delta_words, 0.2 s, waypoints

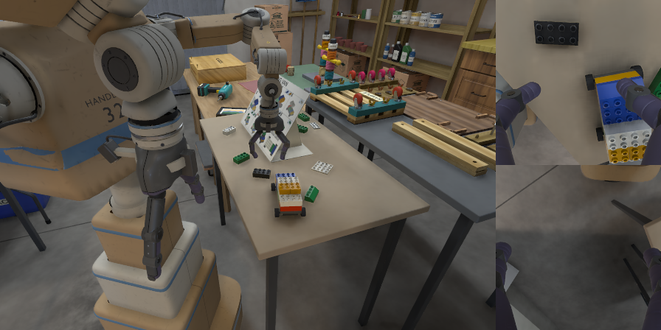R -110 297 296, 0 100 0, 25 0 97, 126, tips 0 -74 146, 0 74 147. L 56 487 815, 0 100 0, 99 0 -15, 75, tips 0 46 146, 0 -45 146. Base. Camera 604, -2 54 84, 100 3 0

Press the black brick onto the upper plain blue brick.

R right 0 L left 17 down 33 away 34 cw 3 close 1t500500500i500499500 B500500500
